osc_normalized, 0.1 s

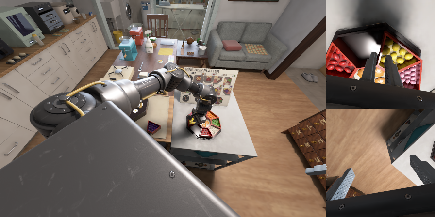R 454 -344 364, 0 0 -100, 0 100 0, 110. L 558 129 60, 0 0 -100, 54 84 0, 17. Base. Head 41 54. Camera 106 48 769, 44 39 -81, 66 -75 0

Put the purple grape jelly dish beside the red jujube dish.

[0.000, 0.000, 0.000, 0.000, 0.000, 0.000, -1.00, -0.066, 0.054, 0.083, 0.000, -0.003, -0.042, 0.69, 0.000, 0.000, 0.000, 0.000, 0.000]
